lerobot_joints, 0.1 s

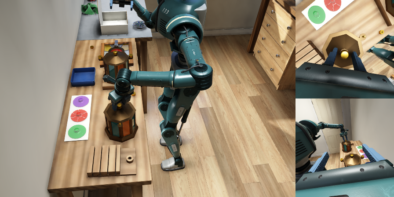R joints 20 32 12 123 -61 85 -41, 351 -159 381, 3 99 -10, 100 -2 10, 106. L joints 75 96 -83 111 -80 69 -35, 367 433 175, 18 -23 -96, -74 -67 2, 46. Torso joints 493. Base. Camera 286 1304 1033, -4 -73 -69, -100 6 0
{"right_j1.pos": 19.5, "right_j2.pos": 32.3, "right_j3.pos": 12.4, "right_j4.pos": 123.4, "right_j5.pos": -61.3, "right_j6.pos": 85.2, "right_j7.pos": -40.9, "right_grip.pos": 96, "left_j1.pos": 75.1, "left_j2.pos": 96.2, "left_j3.pos": -82.7, "left_j4.pos": 111.3, "left_j5.pos": -80.5, "left_j6.pos": 69.1, "left_j7.pos": -35.2, "left_grip.pos": 42, "t1.pos": 492.7, "forward.pos": 0.0, "left.pos": 0.0, "turn_left.pos": 0.0}

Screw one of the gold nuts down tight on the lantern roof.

{"right_j1.pos": 21.8, "right_j2.pos": 33.7, "right_j3.pos": 7.6, "right_j4.pos": 118.3, "right_j5.pos": -66.7, "right_j6.pos": 90.1, "right_j7.pos": -51.4, "right_grip.pos": 60, "left_j1.pos": 76.9, "left_j2.pos": 98.2, "left_j3.pos": -79.1, "left_j4.pos": 112.5, "left_j5.pos": -80.4, "left_j6.pos": 74.1, "left_j7.pos": -30.3, "left_grip.pos": 54, "t1.pos": 492.8, "forward.pos": -0.2, "left.pos": 0.2, "turn_left.pos": 0.0}
